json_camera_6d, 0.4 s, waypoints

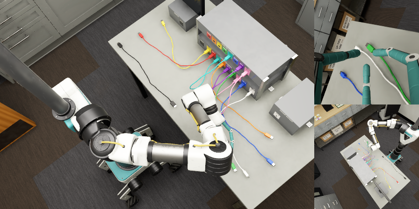R 323 214 1338, 40 89 22, -11 -19 98, 30, tips 0 -21 199, 18 11 200, -18 10 200. Base. Camera 1428, -15 -36 -92
{"arm": {"position": [0.323, 0.214, 1.338], "rotation": [-0.909, 0.417, -0.021, -0.110, -0.188, 0.976], "gripper": 0.030, "thumb": [0.000, -0.021, 0.199], "index": [0.018, 0.011, 0.200], "middle": [-0.018, 0.010, 0.200]}, "base": [0.000, 0.000, 0.000]}

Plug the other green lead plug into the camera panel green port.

{"arm": {"position": [0.328, 0.227, 1.347], "rotation": [-0.918, 0.396, -0.012, -0.096, -0.194, 0.976], "gripper": 0.029, "thumb": [0.000, -0.021, 0.199], "index": [0.019, 0.011, 0.199], "middle": [-0.018, 0.010, 0.200]}, "base": [0.000, 0.000, 0.000]}
